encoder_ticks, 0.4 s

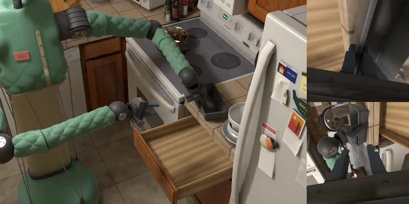R joints 72 4 -93 101 70 -21 87, 542 453 1107, -11 92 -38, 11 -37 -92, 35. L joints -36 60 31 116 43 -90 -7, 478 756 968, 11 36 -93, 25 89 38, 11. Torso joints 830. Camera 1837 -197 2368, -69 34 -64, 44 90 0
2868,2095,988,3194,2850,1806,3040,35,1640,2736,2397,3373,2533,1028,1971,11,830

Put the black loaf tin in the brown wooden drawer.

2868,2094,988,3193,2851,1807,3039,35,1567,2711,2456,3406,2548,1101,1798,0,830
